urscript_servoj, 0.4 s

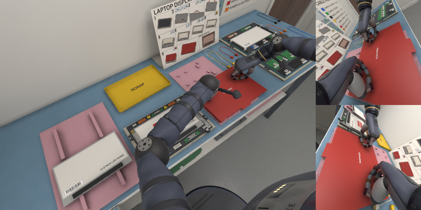R joints 48 78 -63 79 126 -58 -76, 485 -460 3, 3 5 -100, 53 85 6, 1, tips 18 35 107, 18 56 109, 6 45 63, -11 43 56, -22 41 52. L joints 65 -13 -83 65 51 -52 19, 491 -275 3, 3 -5 -100, -47 88 -6, 0, tips 18 -35 106, 18 -57 108, 6 -44 64, -11 -43 57, -22 -42 52. Torso joints 644. Base. Camera 216 185 634, 50 -30 -82, -57 -82 -5
servoj([0.8352, 1.3615, -1.1074, 1.3726, 2.2001, -1.0101, -1.3346]) # right
rq_move(253) # right
set_thumb([0.018, 0.035, 0.107]) # right
set_index([0.018, 0.056, 0.109]) # right
set_middle([0.006, 0.045, 0.063]) # right
set_ring([-0.011, 0.043, 0.056]) # right
set_little([-0.022, 0.041, 0.052]) # right
servoj([1.1369, -0.2282, -1.4531, 1.1324, 0.8843, -0.9029, 0.3273]) # left
rq_move(254) # left
set_thumb([0.018, -0.035, 0.106]) # left
set_index([0.018, -0.057, 0.108]) # left
set_middle([0.006, -0.044, 0.064]) # left
set_ring([-0.011, -0.043, 0.057]) # left
set_little([-0.022, -0.042, 0.052]) # left
set_torso([0.644])
set_base([0.000, 0.000, 0.0000])

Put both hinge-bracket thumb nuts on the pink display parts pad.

servoj([0.8302, 1.3585, -1.1095, 1.3698, 2.1995, -0.9993, -1.3435]) # right
rq_move(254) # right
set_thumb([0.018, 0.043, 0.103]) # right
set_index([0.020, 0.048, 0.104]) # right
servoj([1.1429, -0.2271, -1.4721, 1.1243, 0.8959, -0.8830, 0.3340]) # left
rq_move(255) # left
set_thumb([0.018, -0.042, 0.102]) # left
set_index([0.020, -0.049, 0.103]) # left
set_middle([0.006, -0.045, 0.063]) # left
set_little([-0.022, -0.042, 0.051]) # left
set_base([0.000, 0.000, 0.0001])
